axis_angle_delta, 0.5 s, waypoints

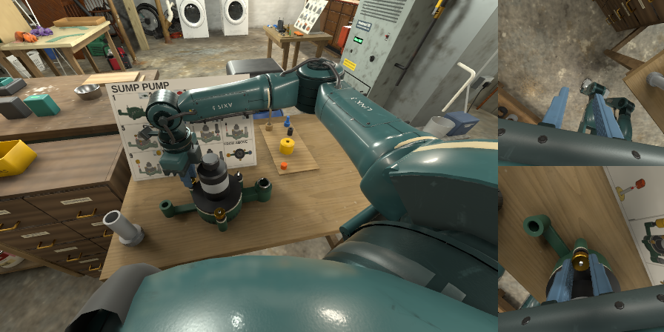R 458 -67 92, 0 0 -100, 79 -61 0, 24. L 339 391 265, 0 0 -100, 29 -96 0, 36. Base. Head -31 47. Camera 98 -41 485, 59 -35 -73, -51 -86 0

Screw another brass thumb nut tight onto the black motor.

right position: 0.0 0.0 0.0; rotation: 0.00 0.00 -1.00 21.8; gripper: 1.5
base: 0.0 0.0 0.0
